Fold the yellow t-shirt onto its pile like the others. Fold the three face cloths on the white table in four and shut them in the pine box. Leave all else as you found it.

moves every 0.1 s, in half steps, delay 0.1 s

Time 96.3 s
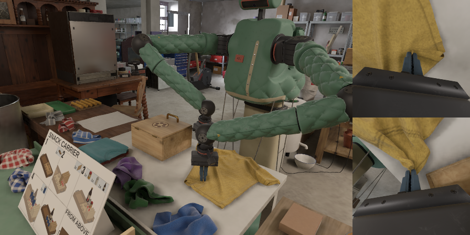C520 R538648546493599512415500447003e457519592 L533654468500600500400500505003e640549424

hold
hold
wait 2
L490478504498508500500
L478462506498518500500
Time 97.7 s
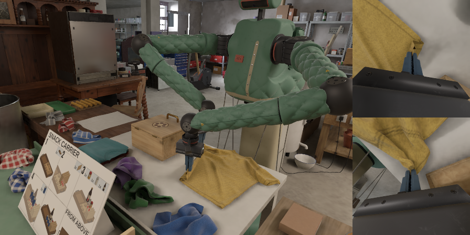C520 R538648546493599512415500447003e457519592 L516643471500600500409500541002e625543425

L456502519500534500500e442504517
L456506521500534500500
L454508521500534502500
L460506521500530502500
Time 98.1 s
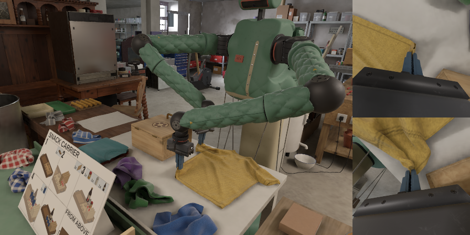C520 R538648546493599512415500447003e457519592 L506644475500600500422500563002e614543428

L476502514498518500500
L494498506498506500500
hold
hold
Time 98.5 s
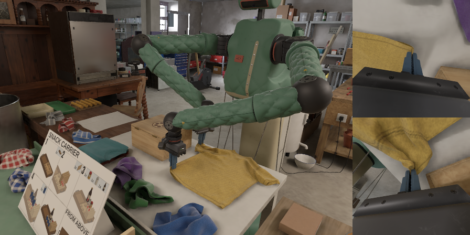C520 R538649546493599512415500447003e457519592 L500645478500600500433500574002e609544431

hold
hold
R508476498 L500496502
R516454490 L502492500
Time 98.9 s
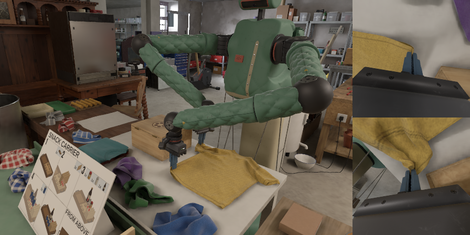C520 R538648546493599512415500447003e457519592 L500645477500600500432500574002e609544431

R520446486498498500500 L506490498
R522450482 L506492498502500502500
R526454477498498498500 L506492498504500504500
R528458475496496496500e510476486 L506492496504500504500
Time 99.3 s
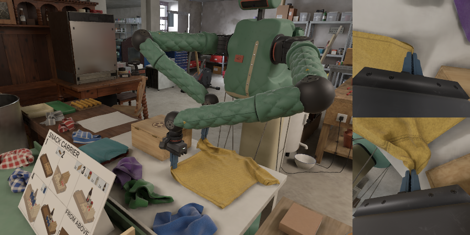C520 R542638543492599511416500446003e458512590 L501644477499600500432499574002e610544430

R527458473496494496500 L506492496504502504500
R531458471496494496500 L506492496504502504500
R533464469494496496500 L508494496506500506500
R535472467494496496500 L508494496506500506500
